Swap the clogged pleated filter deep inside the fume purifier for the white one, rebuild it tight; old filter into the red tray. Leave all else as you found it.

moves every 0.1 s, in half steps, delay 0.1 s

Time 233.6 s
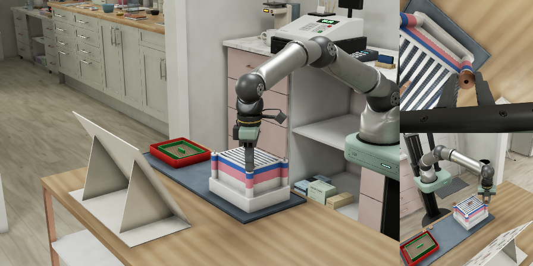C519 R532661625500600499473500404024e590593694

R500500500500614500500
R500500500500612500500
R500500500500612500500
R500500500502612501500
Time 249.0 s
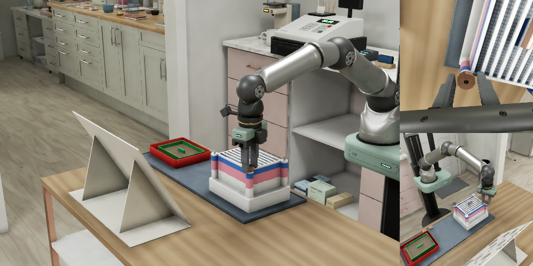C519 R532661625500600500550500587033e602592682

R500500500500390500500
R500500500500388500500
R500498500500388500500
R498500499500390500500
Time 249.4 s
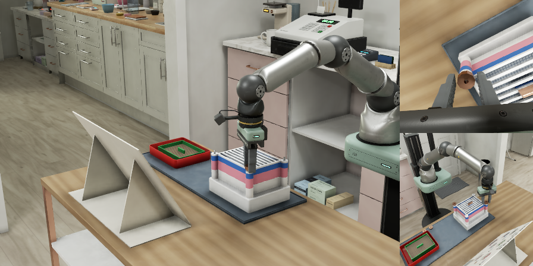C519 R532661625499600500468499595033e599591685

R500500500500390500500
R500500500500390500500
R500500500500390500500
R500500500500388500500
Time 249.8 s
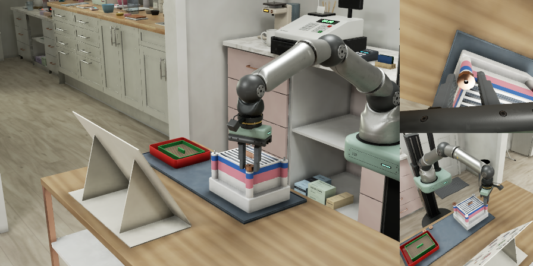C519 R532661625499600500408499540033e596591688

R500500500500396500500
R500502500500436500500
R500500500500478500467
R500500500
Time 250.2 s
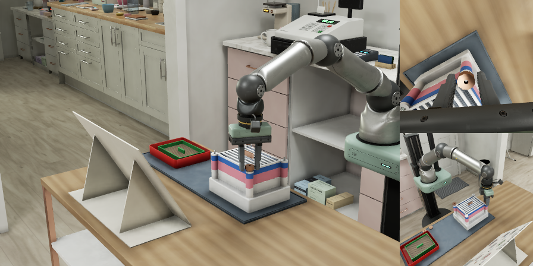C519 R532661625499600499402499480030e594591691

hold
hold
R500500500500508500500
R500500500500544500500
R500500500500582500500
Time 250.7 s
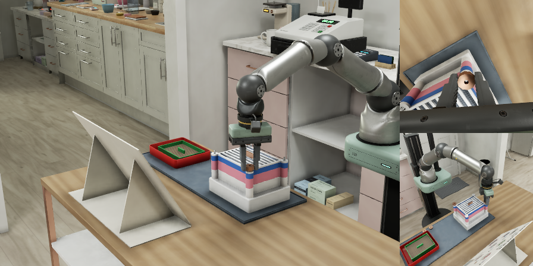C519 R532661625499600499402499482025e594591691

R500500500500600500500
R500500500500602500500
R500500500500602500500
R500500500500602500500
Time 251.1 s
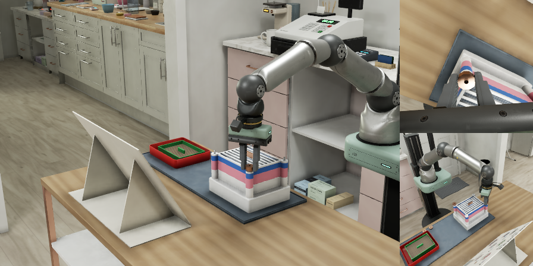C519 R532661625499600500413499549024e596591688

R500500500500602500500
R500500500500604500500
R500500500500602500500
R500500500500602500500
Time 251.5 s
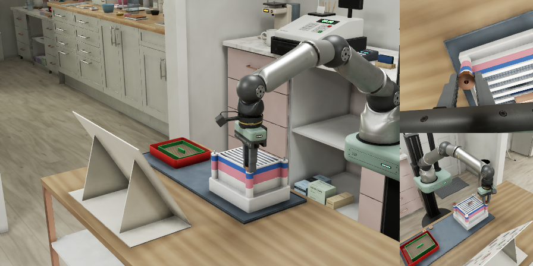C519 R532661625499600500473500596024e599591685

R500500500500604500500
R500500500500604500500
R500500500500602500500
R500500500500598500500
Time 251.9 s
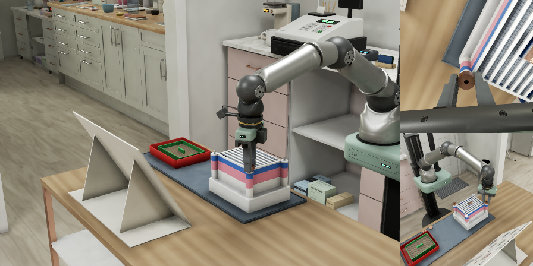C519 R532661625500600500549500587024e601592682

R500500500500576500500
R500500500500552500500
R500500500500536500500
R500500500500528500500
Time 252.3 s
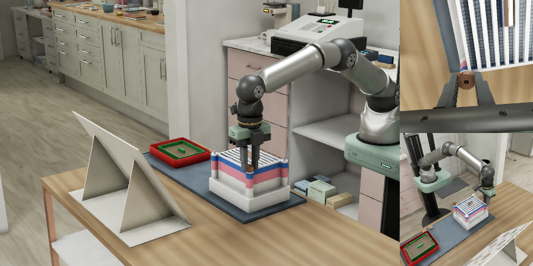C519 R532661625500600500588500547024e603592680

hold
R500500500500506500500
hold
hold
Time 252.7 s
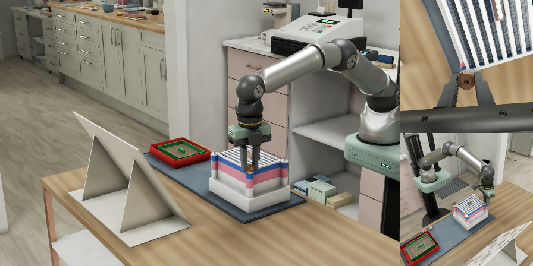C519 R532661625500600500593500536024e603592680

R500500500500502500514
hold
hold
hold
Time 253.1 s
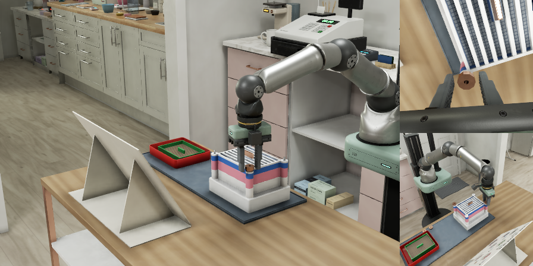C519 R532661625500600500594500535038e603592680

R499486502500498500500
R499462504500492500500
R496444518500482500500
R494444544500470500500
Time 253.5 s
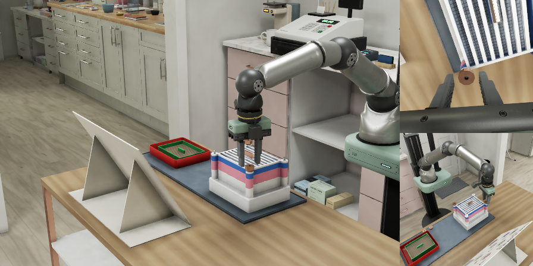C519 R532656626500600500592500539038e603591681

R488456574500460500500
R483474595501454498500
R479492605501452498500e508452551
R480504609500452500500
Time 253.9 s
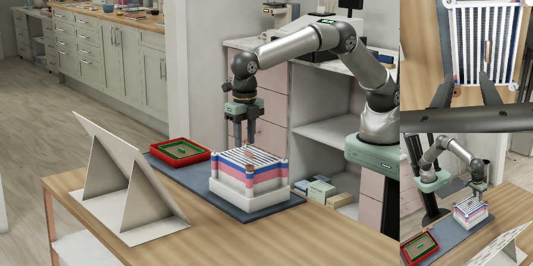C519 R529648643500600500575500566038e604581690

R480512609502450501500
R478518609502450501500
R479524605500450500500
R481528606500450500500
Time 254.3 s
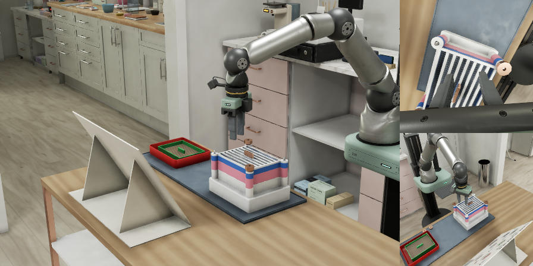C519 R524651667500600501546500589038e605573701

R482534604500450500500
R481536601500450500500
R481540601500450500500
R481546599500450500500
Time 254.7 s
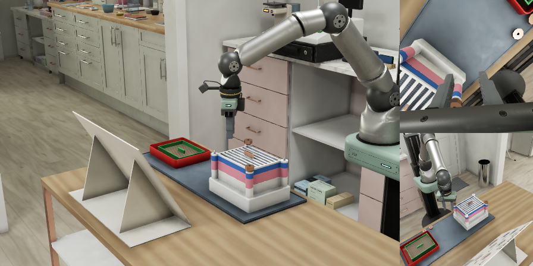C519 R520659690499600500509500600038e602569713

R482550597502450501500
R483556594502450501500
R483564587500452500500
R486574580501452498500
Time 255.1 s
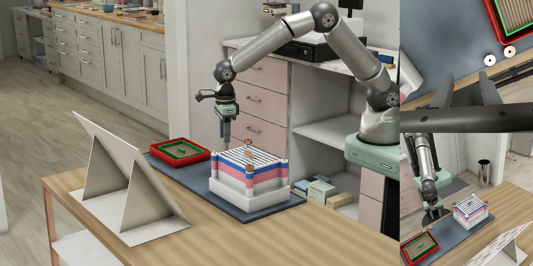C519 R516671711499600500472499596038e597570723

R488570559500456500500
R495562534500466500500
R497540514500480500500
R499516504
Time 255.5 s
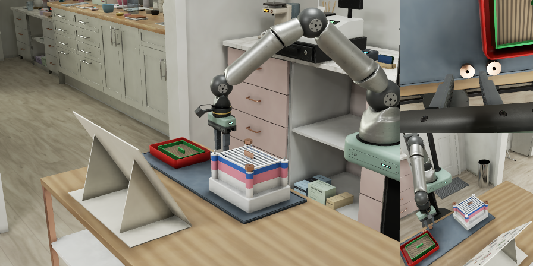C519 R514685722500600500445500584038e589575730

R500502500
hold
hold
hold
R500516500
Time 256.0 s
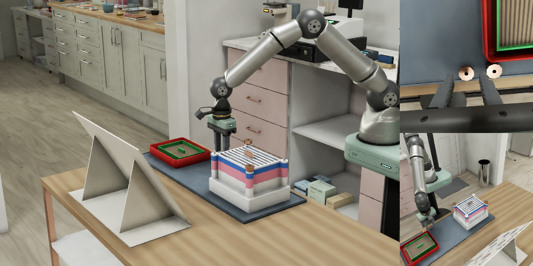C519 R514686722500600500444500583038e588576730

R500532500500498500500
R500534500
R502526501
R500514500
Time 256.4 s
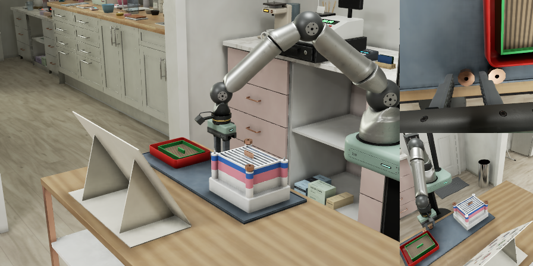C519 R514691722500600500443500582038e586579730

R500504500
hold
hold
R500500500500500500462
hold
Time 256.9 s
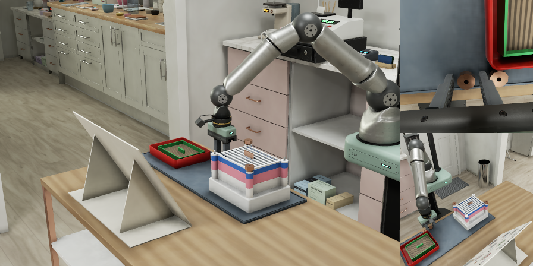C519 R514693722500600500443500582038e585579730

hold
hold
R500496500500498500500
R501476498500484500500
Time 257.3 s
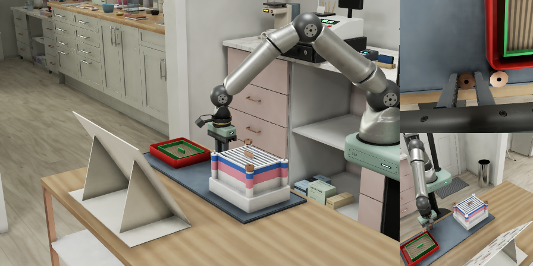C519 R514693722500600500443500582024e585579730

R501452496500468500500
R506428487500446500500
R515412475500428500500
R524410462500422500500
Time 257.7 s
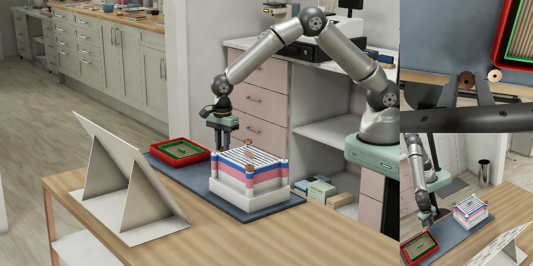C519 R515681720499600500420500560024e589575732

R530418449500418500500
R534430438500418500500
R539438429500418500500
R543448422500418500500
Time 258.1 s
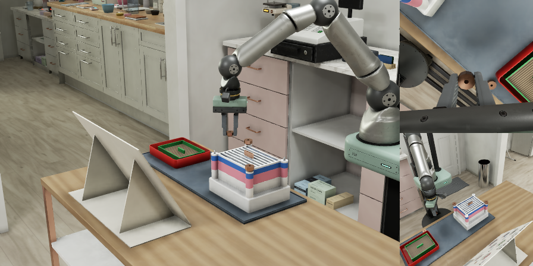C519 R522664708499600500400499502024e599566734

R546458420501420498500
R546464419501420498500
R548470415498418499500
R550474414498418499500
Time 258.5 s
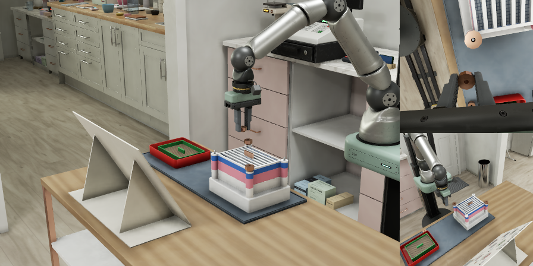C519 R532654690500600500418500443024e605562732

R550480414500418500500
R548484413500418500500
R549488411498420499500
R551494412498420499500
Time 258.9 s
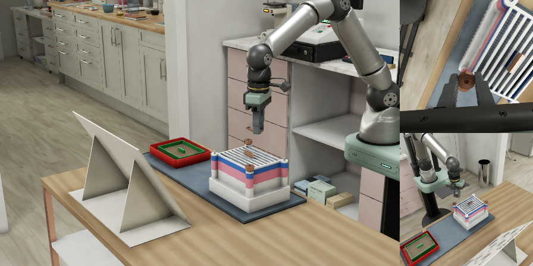C519 R543650671500600500467500406024e607561729

R551496412500418500500
R548500413500420500500
R546506419500424500500
R536512436498440499500
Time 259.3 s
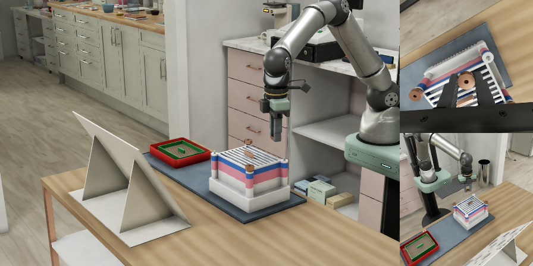C519 R554650652500600500528500404024e605564723

R525514458498460499500
R511508480500480500500
R504502493500494500500
R500500500
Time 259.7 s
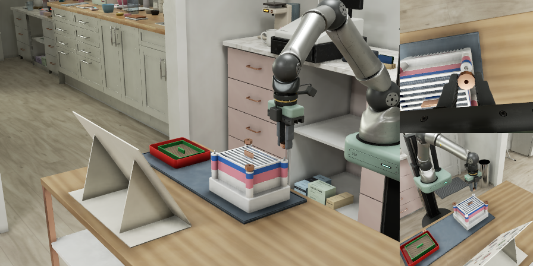C519 R559652644501600500552500415024e602567719

R499500502500500500500
R499502502
R500516500
R498530499
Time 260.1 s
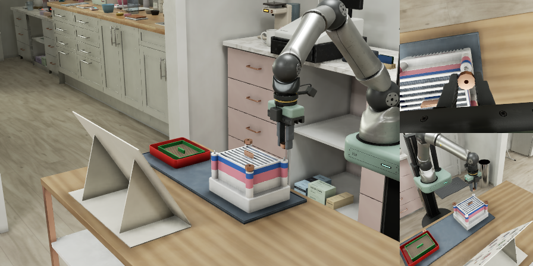C519 R559652644501600500552500415024e602567719

R498532499
R499528502
R500524500
R500518500
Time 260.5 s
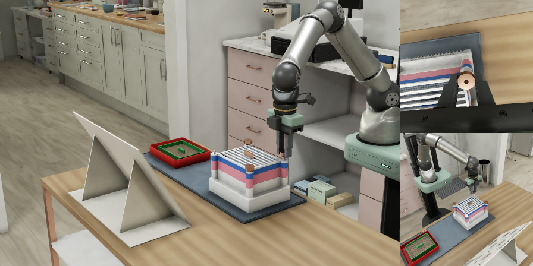C519 R558659644501600500552500415024e600569718

R500510500
R500502500500508500500
R500504500500548500500
R500504500500592500500
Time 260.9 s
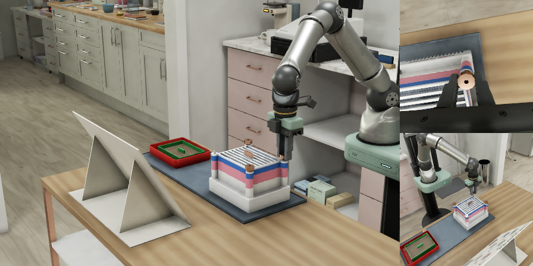C519 R559660644501600500546500411024e600569717

R500504500500612500500
R500504500500616500500
R500504500500616500500
R500504500500616500500
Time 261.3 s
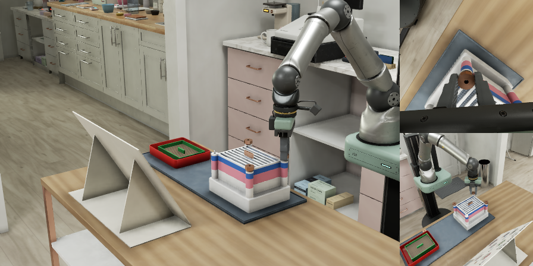C519 R559660644500600499465499406024e604567714

R500504500500616500500
R500504500500618500500
R498504499500618500500
R498504499502616501500
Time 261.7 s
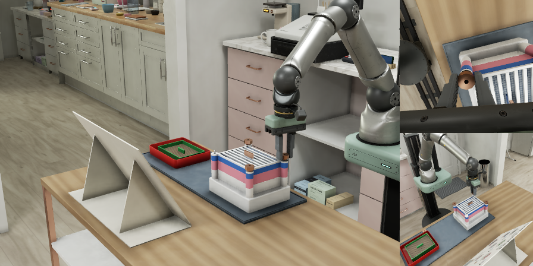C519 R559661644499600499406499467024e610565709

R498504499500616500500
R498504499500616500500
R498504499500616500500
R498504499500618500500
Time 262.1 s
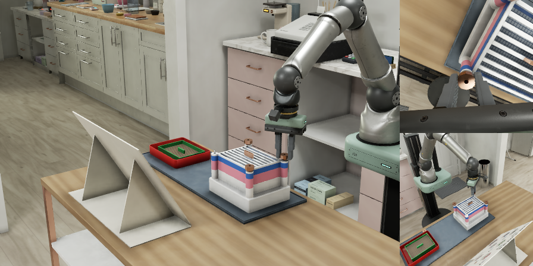C519 R559661644499600500414499550024e614565705

R499504502500618500500
R499504502500616500500
R499504502500616500500
R499504502500616500500
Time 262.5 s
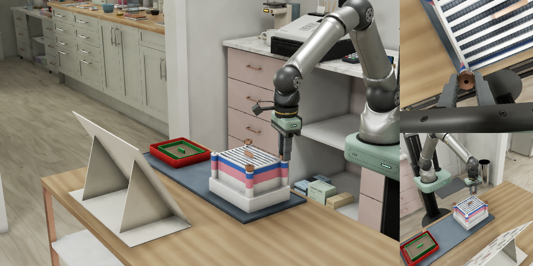C519 R559661644499600500483500599024e618565701

R499504502500616500500
R499504502500618500500
R499504502500616500500
R499504502500616500500
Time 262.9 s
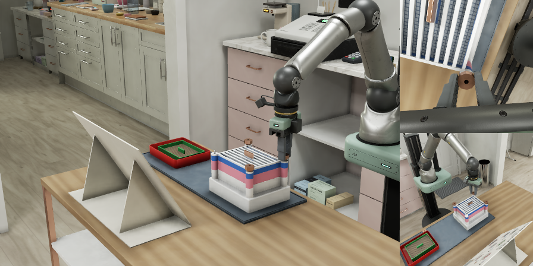C519 R559661644500600500565500576024e622565696

R499504502500618500500
R499502502500618500500
R499500502500616500500
R500496500500608500500
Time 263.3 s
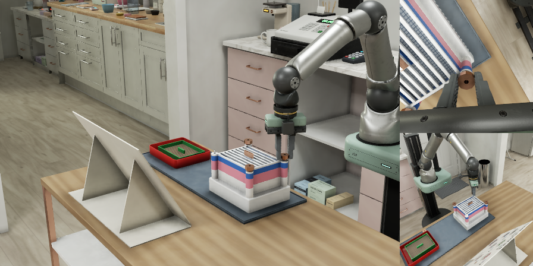C519 R559661644500600500600500498024e626566692

R500496500501568498500
R500496500500524500500
hold
hold
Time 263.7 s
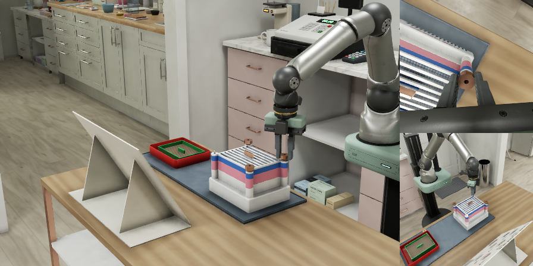C519 R559661644500600500591500458024e629567689

R500498500500452500510
R500500500500404500509
R499502502500388500500
R500502500501386498500
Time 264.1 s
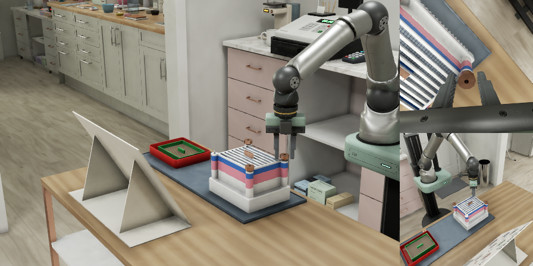C519 R559661644500600500600500503033e627567691

R500500500501386498500
R500500500500386500500
R502500501500388500500
R500500500500388500500
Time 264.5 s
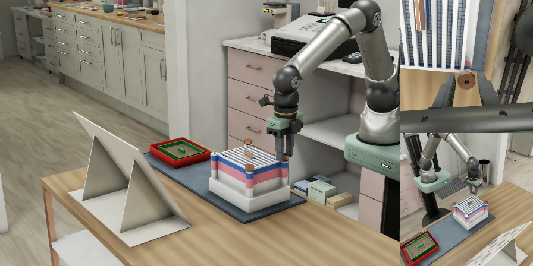C519 R559661644500600501562500578033e623565695

R500500500500388500500
R500500500500386500500
R500500500501386498500
R500500500501386498500
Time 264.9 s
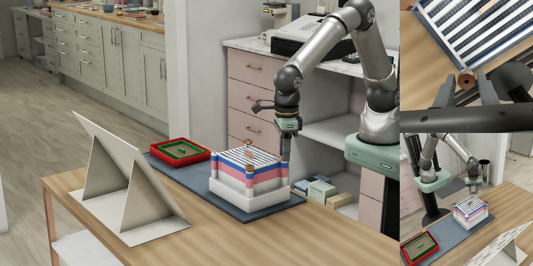C519 R559661644499600500481499598033e619565700

R500500500500388500500
R500500500500388500500
R500500500500388500500
R500500500500386500500
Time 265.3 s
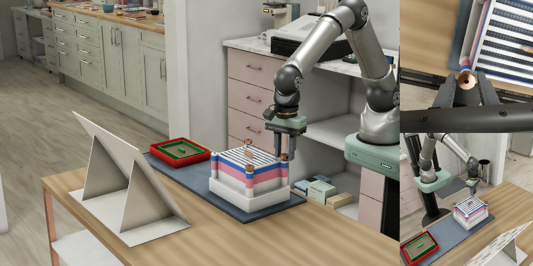C519 R559661644499600500413499550033e615565704

R500500500500386500500
R500502500501386498500
R500500500501388498500
R500500500498388499500
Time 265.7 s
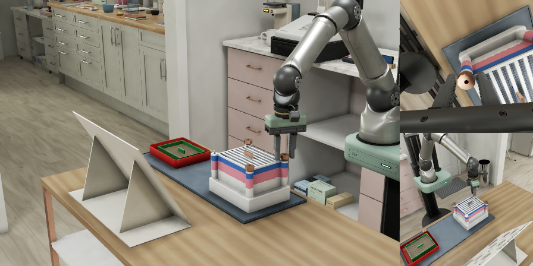C519 R559661644500600500406500466033e611565708

R500500500498386499500
R500500500500386500500
R500500500500388500500
R500500500500388500500
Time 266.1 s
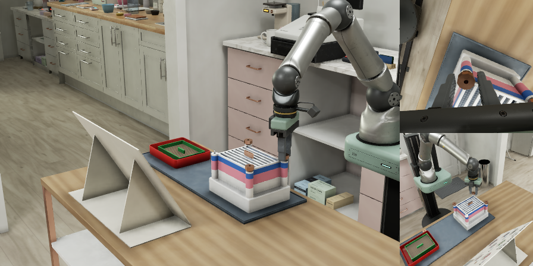C519 R559661644500600500465500406033e606567712

R500502500500386500500
R500500500498394499500
R499500502498434499500
R500500500500486500467
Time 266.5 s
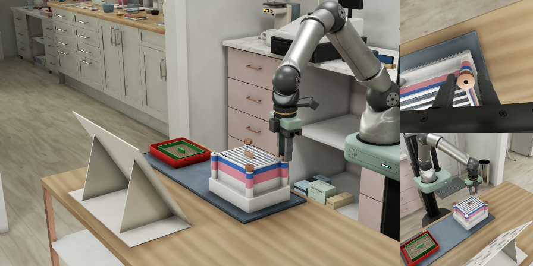C519 R559661644501600500542499409033e601569717

R503500499500546500500
R500500500500592500500
R500500500500610500500
R500500500500612500500
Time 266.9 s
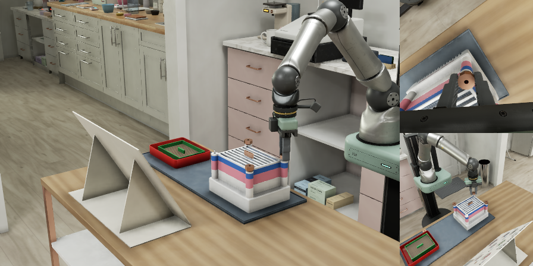C519 R559661644501600499500499400024e602568715

R500500500502612501500
R500500500502614501500
R500500500500614500500
R500500500500614500500
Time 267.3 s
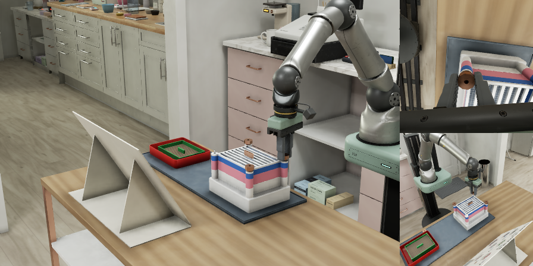C519 R559661644500600499425499434024e608566711

R500500500502614501500
R500500500502614501500
R500500500500612500500
R500500500500612500500
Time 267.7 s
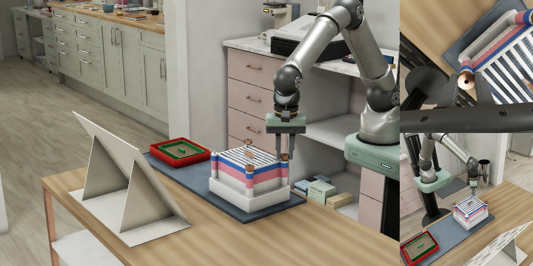C519 R559661644499600499401499515024e612565707

R500500500500614500500
R500500500500614500500
R500500500500612500500
R500500500500612500500
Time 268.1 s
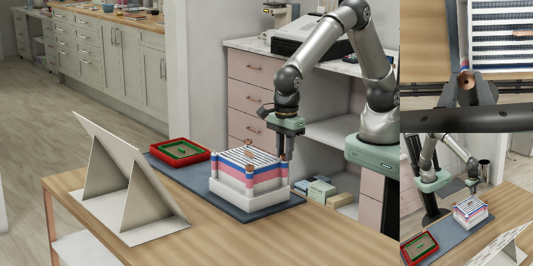C519 R559661644499600500447499585024e617565703

R500500500500614500500
R500500500500614500500
R500500500500614500500
R500500500500612500500
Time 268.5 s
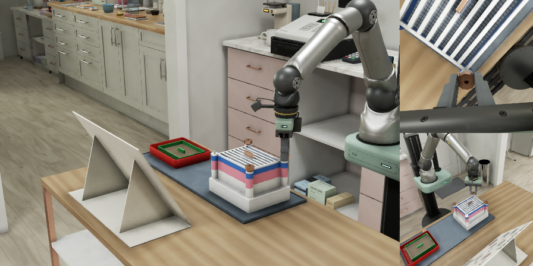C519 R559661644500600501530500595024e620565698

R500500500500612500500
R500500500500612500500
R500500500500614500500
R500500500500614500500
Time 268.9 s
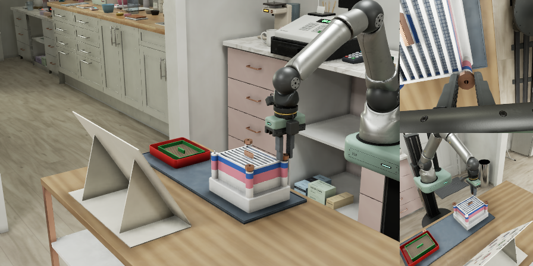C519 R559661644500600501592500539024e624566694

R500500500500614500500
R500500500500604500500
R500500500500564500500
R500500500500522500500
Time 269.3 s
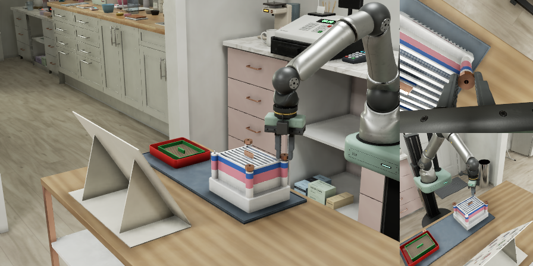C519 R559661644501600500593499462024e628567689

R500500500500504500500
hold
R500500500500492500510
R500500500500450500509
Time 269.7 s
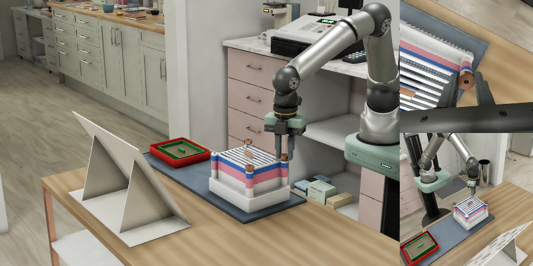C519 R559661644501600500591499459026e629568689

R500500500500406500500
R499500502500388500500
R500500500500386500500
R500500500500384500500
